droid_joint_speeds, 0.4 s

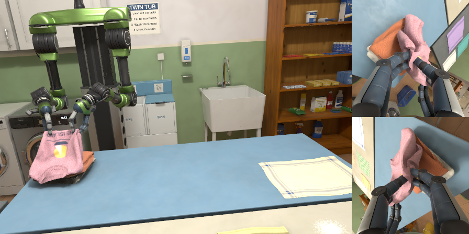R joints -15 -10 126 26 -48 151, 520 -52 1051, 46 25 -85, -67 -54 -52, 2, tips 0 -12 146, 12 7 147, -12 7 146. L joints -10 -11 128 29 -51 148, 518 81 1055, 47 -24 -85, 68 -52 52, 1, tips 0 13 146, 12 -6 148, -12 -6 147. Torso joints 722. Base. Camera 1618 628 1458, -95 -6 -31, -4 100 -6

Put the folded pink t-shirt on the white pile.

[-0.02, -0.14, -0.04, 0.06, 0.12, -0.10, 1.00, 0.000, 0.000, 0.000, 0.000, 0.000, 0.000, 0.000, 0.000, 0.000, -0.04, -0.15, -0.05, 0.03, 0.15, -0.07, 1.00, 0.000, 0.000, 0.000, 0.000, 0.000, 0.000, 0.000, 0.000, 0.000, 0.000, 0.000, 0.000, 0.000]
